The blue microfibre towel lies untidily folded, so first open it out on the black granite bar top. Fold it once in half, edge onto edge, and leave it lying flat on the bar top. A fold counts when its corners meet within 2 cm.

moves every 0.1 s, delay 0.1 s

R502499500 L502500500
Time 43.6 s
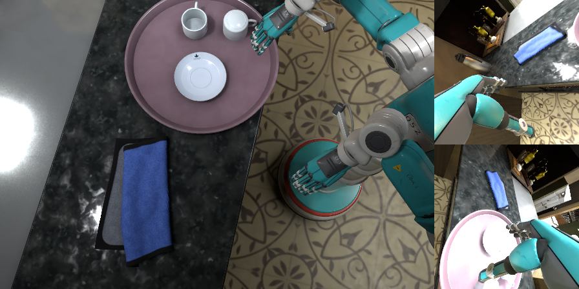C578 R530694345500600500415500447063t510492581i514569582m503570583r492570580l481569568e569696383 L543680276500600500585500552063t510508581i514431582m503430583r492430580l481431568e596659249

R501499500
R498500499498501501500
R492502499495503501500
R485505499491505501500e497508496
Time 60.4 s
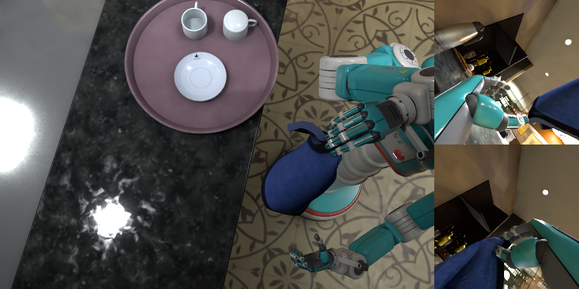C578 R539629275420545461459411480005t510524581i513539583m502540584r492531581l482533572e558673318 L547715241458439567576517563042t510495583i514444583m503443583r492443580l482442572e619756254

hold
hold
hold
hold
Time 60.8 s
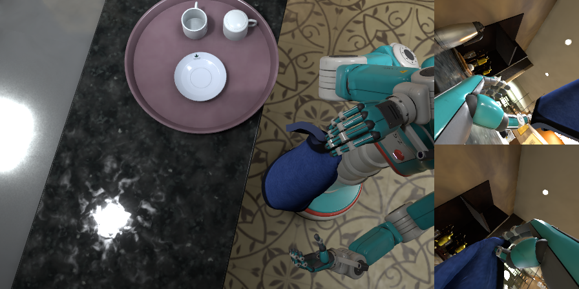C578 R539629275420545461459411480005t510524581i513539583m502540584r492531581l482533572e558673318 L547715241458439567576517563042t510495583i514444583m503443583r492443580l482442572e619756254

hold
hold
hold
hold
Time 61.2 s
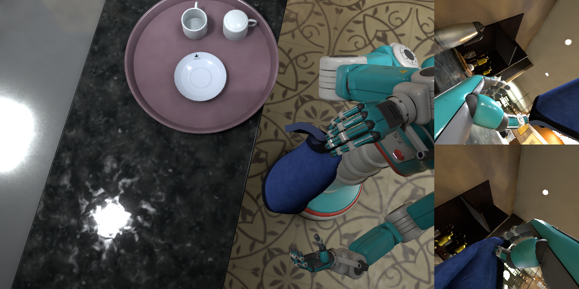C578 R539629275420545461459411480005t510524581i513539583m502540584r492531581l482533572e558673318 L547715241458439567576517563042t510495583i514444583m503443583r492443580l482442572e619756254

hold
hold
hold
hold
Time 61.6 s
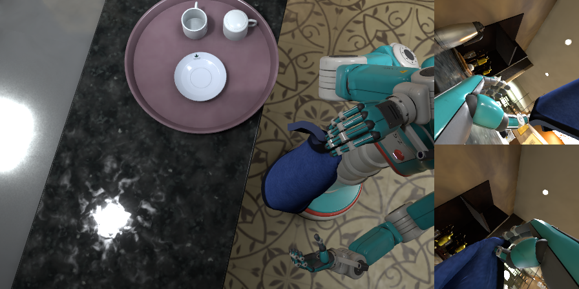C578 R539629275420545461459411480005t510524581i513539583m502540584r492531581l482533572e558673318 L547715241458439567576517563042t510495583i514444583m503443583r492443580l482442572e619756254

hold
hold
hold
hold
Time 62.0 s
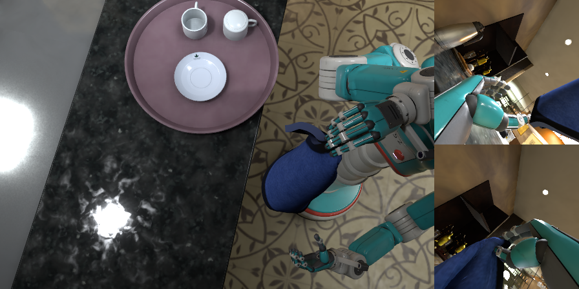C578 R539629275420545461459411480005t510524581i513539583m502540584r492531581l482533572e558673318 L547715241458439567576517563042t510495583i514444583m503443583r492443580l482442572e619756254

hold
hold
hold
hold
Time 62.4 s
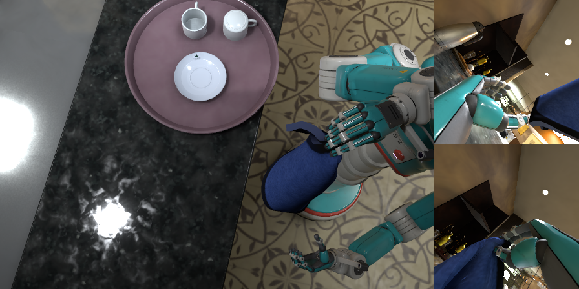C578 R539629275420545461459411480005t510524581i513539583m502540584r492531581l482533572e558673318 L547715241458439567576517563042t510495583i514444583m503443583r492443580l482442572e619756254

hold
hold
L498500508505500505500t500502500i500499500
L494501514510501509500t500501500
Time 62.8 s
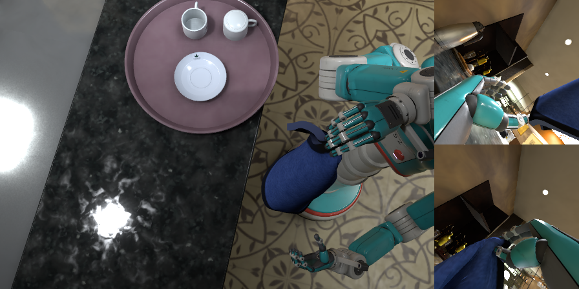C578 R539629275420545461459411480005t510524581i513539583m502540584r492531581l482533572e558673318 L547715241458439567576517563042t510495583i514444583m503443583r492443580l482442572e619756254

L491501517511502510500e482499525
L491501517511502510500r500499500l500499500e483497521
R501500501 L492500517512501511500t500494500i500503500m500501500e484496520
L492500517512501511500t500500499i500500499m500499500e484494519
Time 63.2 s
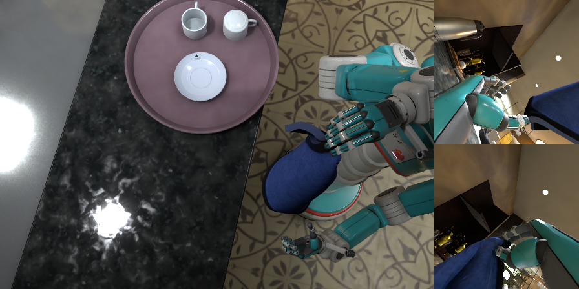C578 R539629275420545461459411480005t510524581i513539583m502540584r492531581l482533572e558673318 L543715247470423556575517564043t510496583i514443583m503443583r492442580l482441572e613756264

L492501516512502510500t500494500i500503500m500501500e483492517
L492499515511502509500t500503500i500498500m500499500e484491514
L494491514507501506500m500499500e489493507
L497482512e494496501
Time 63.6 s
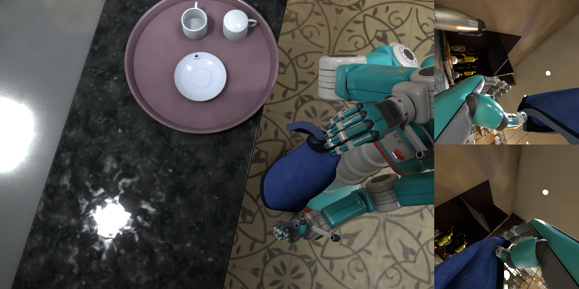C578 R539629275420545461459411480005t510524581i513539583m502540584r492531581l482533572e558673318 L540714254483411543574517565040t510493583i514444583m503443583r492442580l482441572e607753272

L498478510e496497498
L498478510e495497497
L498478510e494496497
L498479510e494496497
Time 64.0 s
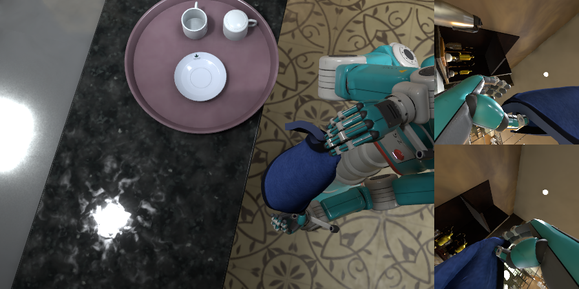C578 R539629275420545461459411480005t510524581i513539583m502540584r492531581l482533572e558673318 L538706258484411542574517565043t510496583i514443583m503442583r492442580l482441572e605752273

L500486506e495497498
Le497498498
Lt500501500r500503500l500502500
Lt500495500i500503500m500502500r500506500l500506500
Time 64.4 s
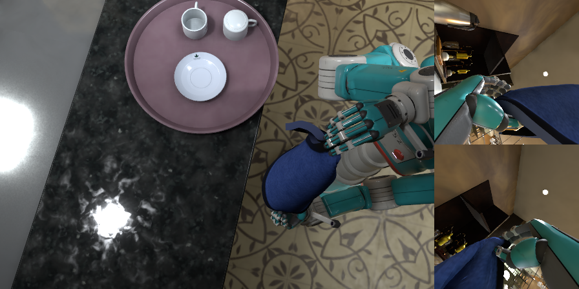C578 R539629275420545461459411480005t510524581i513539583m502540584r492531581l482533572e558673318 L537701260484411542574517565043t510496583i514443583m503442583r492442580l482441572e604751272

Lt500489499i500506500m500504500
Lt501486499i500508500
Lt500504500i500497500m500498500r500495500l500495500
L502500499t500509500
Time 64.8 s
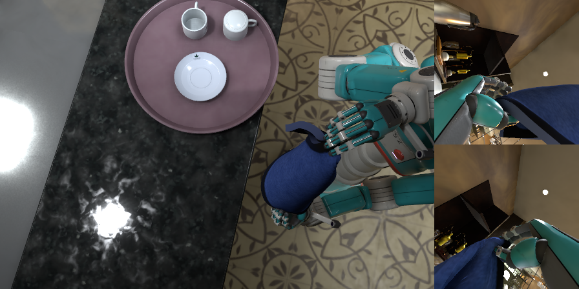C578 R539629275420545461459411480005t510524581i513539583m502540584r492531581l482533572e558673318 L537701260484411542574517565028t510486582i514449583m503446583r492447580l482446572e604751272

hold
hold
hold
hold
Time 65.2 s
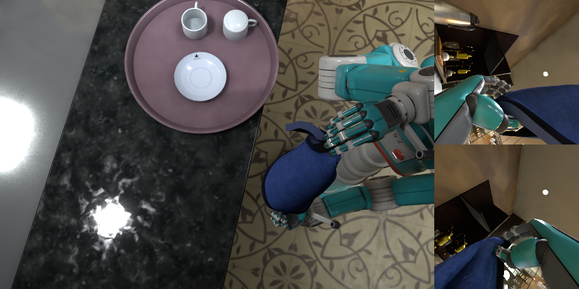C578 R539629275420545461459411480005t510524581i513539583m502540584r492531581l482533572e558673318 L537702260484411542574517565044t510496582i514442583m503442583r492442580l482441572e604751272

hold
hold
hold
hold
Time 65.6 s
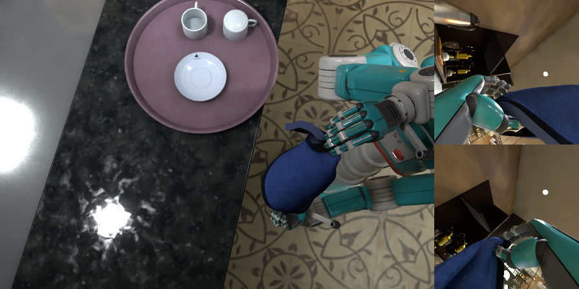C578 R539629275420545461459411480005t510524581i513539583m502540584r492531581l482533572e558673318 L537702260484411542574517565044t510496582i514442583m503442583r492442580l482441572e604751272

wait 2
Lt500499500m500501500r500504500l500504500
Lt500493500i500503500m500502500r500506500l500505500
Lt500497500m500503500r500503500l500502500
Lt500494500m500502500r500503500l500502500
Lt500490499i500506500m500504500r500504500l500503500
Lt501486498i500507499m500505499l500504500
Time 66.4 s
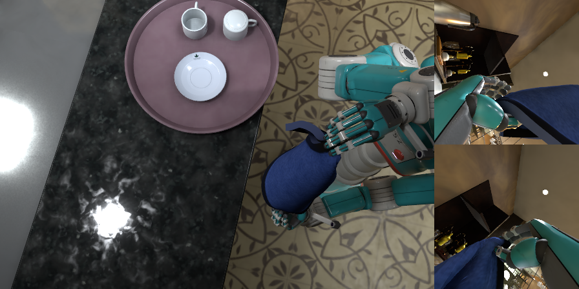C578 R539629275420545461459411480005t510524581i513539583m502540584r492531581l482533572e558673318 L537702260484411542574517565036t510491582i514445583m503445583r492447580l482445572e604751272

Lt501488498i500508499m500505499r500504500l500504500
Lt501491498i500506499m500506499r500505500l500506500
Lt500494499i500505500m500505500r500506500l500506500
Lt500495499i500505500m500505500r500506500l500505500
